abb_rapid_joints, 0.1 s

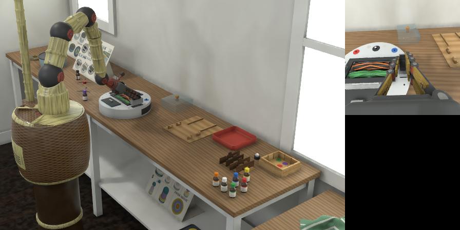R joints -32 31 40 97 -145 45 -8, 659 260 147, 82 3 -57, 5 -100 1, 17. Torso joints 411. Base. Camera -812 -2365 1400, 50 75 -42, 83 -55 0
MoveAbsJ [-31.8,31.3,40.1,96.8,-145.5,45.2,-8.3], vmax, fine, tool0;
g_MoveTo 17.3;
Set_torso [411.0];
Set_base [0.0,0.0,0.0];

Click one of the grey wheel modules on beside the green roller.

MoveAbsJ [-31.9,31.9,40.3,96.2,-145.9,45.4,-7.9], vmax, fine, tool0;
g_MoveTo 0.2;
Set_base [0.0,-0.1,0.0];
